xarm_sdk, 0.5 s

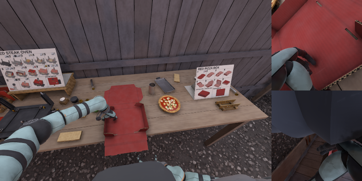R 213 -103 -16, 72 0 -69, 3 100 3, 81, tips 12 -11 103, 18 89 104, 3 90 105. L 469 128 21, -6 38 -92, -15 91 38, 39, tips 13 -4 97, 13 -74 98, 5 -37 63. Base. Head -8 44. Camera 79 -11 696, 70 -10 -71, -14 -99 0
right.set_servo_cartesian([213.4, -102.8, -16.4, 177.8, 45.9, 176.8])
right.set_gripper_position(850)
right.move_thumb(12.4, -10.6, 103.2)
right.move_index(17.9, 88.9, 104.3)
right.move_middle(3.3, 89.5, 105.2)
left.set_servo_cartesian([469.3, 127.8, 21.5, 157.4, 0.1, -170.7])
left.set_gripper_position(414)
left.move_thumb(13.1, -3.5, 97.2)
left.move_index(12.9, -74.1, 98.5)
left.move_middle(5.3, -36.6, 62.6)
base.move(0.0, 0.0, 0.0)
head.move(-7.9, 44.0)

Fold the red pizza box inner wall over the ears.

right.set_servo_cartesian([240.5, -103.3, -2.7, 177.8, 45.9, 176.8])
right.move_thumb(13.2, -9.8, 103.2)
right.move_index(17.9, 89.0, 104.4)
right.move_middle(3.3, 89.7, 105.0)
left.set_servo_cartesian([468.1, 129.1, 14.4, 156.1, 0.0, -170.6])
left.set_gripper_position(514)
left.move_thumb(13.1, -2.5, 97.2)
left.move_index(12.9, -91.1, 97.6)
left.move_middle(5.3, -35.8, 62.4)
